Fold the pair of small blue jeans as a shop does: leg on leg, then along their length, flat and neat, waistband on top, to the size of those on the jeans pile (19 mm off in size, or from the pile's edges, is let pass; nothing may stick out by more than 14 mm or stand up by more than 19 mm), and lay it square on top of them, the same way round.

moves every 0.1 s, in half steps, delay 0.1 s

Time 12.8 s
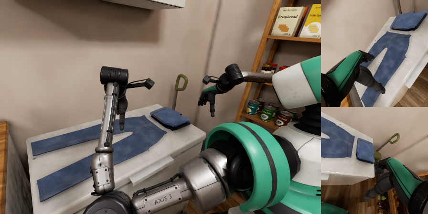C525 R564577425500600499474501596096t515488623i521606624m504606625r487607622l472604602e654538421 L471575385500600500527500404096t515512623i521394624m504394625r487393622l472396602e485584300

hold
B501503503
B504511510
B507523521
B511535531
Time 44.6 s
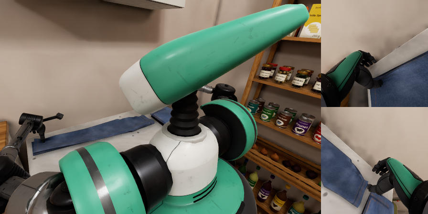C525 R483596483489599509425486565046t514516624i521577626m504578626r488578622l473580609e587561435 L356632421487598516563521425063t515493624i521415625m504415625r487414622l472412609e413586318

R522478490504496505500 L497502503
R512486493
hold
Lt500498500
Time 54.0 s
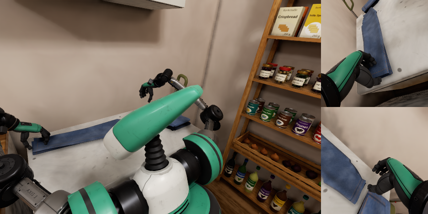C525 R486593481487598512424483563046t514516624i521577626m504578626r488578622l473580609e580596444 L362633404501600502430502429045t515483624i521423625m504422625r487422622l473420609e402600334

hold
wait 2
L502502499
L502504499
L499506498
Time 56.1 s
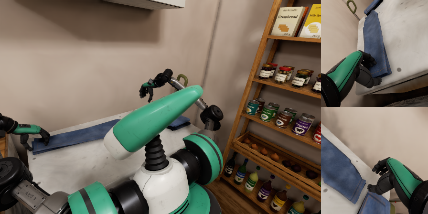C525 R486593481487598512424482563046t514516624i521577626m504578626r488578622l473580609e580596444 L363635404505600506430507429045t515483624i521423626m504423626r487422622l473420609e401601332

L500508500
Lt500500501
L500506500m500499500
Li501499500
Li501499499
hold
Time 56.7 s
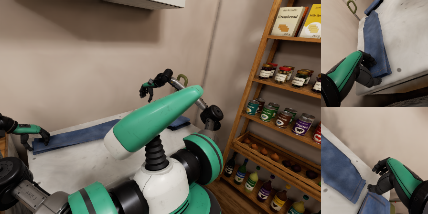C525 R486593481487598512424482563046t514516624i521577626m504578626r488578622l473580609e580596444 L363634404505600506430508429046t515484625i522423625m504423625r487422622l473420609e401601332

Lt501500500
Li500499500
Lt501495500i499504501m500505500r500505500l500505500
L501506504498502501500t500495500
L504506505i500505500m500505500r500505500l500505500
L505506507498500501500t500494500i500507500m500505500r500505500l500505500
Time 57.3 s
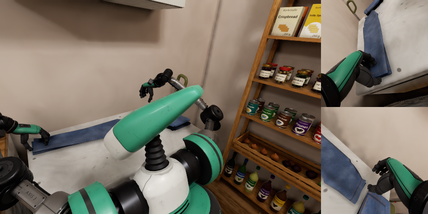C525 R486593481487598512424482563046t514516624i521577626m504578626r488578622l473580609e580596444 L363634404504600505430507429041t515482625i521425626m504426625r487426622l473424609e401601333

L504506505t500494500i500506500m500505500r500505500l500505500
L504506505i500506500m500505500r500505500l500505500
L503506503t500494499i500507499m500505500r500505500l500505500
L503506503t500494499i500507499m500505500r500505500l500505500
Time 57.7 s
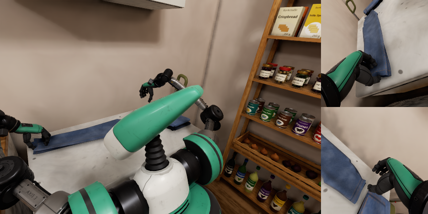C525 R486593481487598512424482563046t514516624i521577626m504578626r488578622l473580609e580596444 L364634405504600505430506429030t515476625i521431626m504432625r487432622l472430609e401601333

L503506503t500494500i500506500m500505500r500505500l500505500
L503508503i500505500m500505500r500505500l500505500
L503508503t500495500i500505500m500505500r500505500l500505500
L501508504498500501500t500494499i500506499m500505500r500505500l500505500
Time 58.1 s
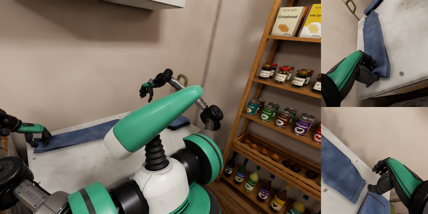C525 R486593481487598512424482563046t514516624i521577626m504578626r488578622l473580609e580596444 L365634406504600505430507429019t515471625i521437626m504438625r487438622l472436609e401602333

L501506504t500494500i500506500m500505501r500505500l500505500
L503508503t500494500i500505500m500505500r500505500l500505500
L503508503t500494500i500505500m500505500r500506500l500505500
L501508504t500492499i500506499m500506499r500506500l501505500
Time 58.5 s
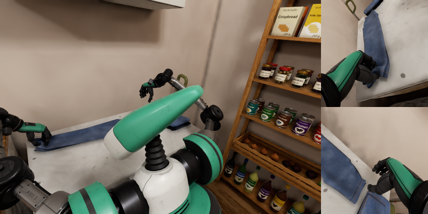C525 R486593481487598512424482563046t514516624i521577626m504578626r488578622l473580609e580596444 L366634407504600505430506429010t515468625i521442626m504443625r487445622l472442609e401602333

L501508504t501497499i500507500m500506500r500506500l501505500
Lm500503500r500506500l500505500
Li500507499m500500499l500505500
L497508499t501490498i499504498m500502499
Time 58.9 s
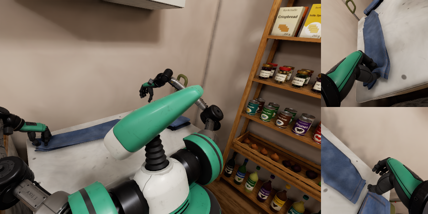C525 R486593481487598512424482563046t514516624i521577626m504578626r488578622l473580609e580596444 L367634408504600505430506429008t514470626i521447626m504446626r487451622l472449609e401602333

Lt501485497i499506498m500503499
Lt502481495i499508497m500504499
Lt502482495
Lm501505498
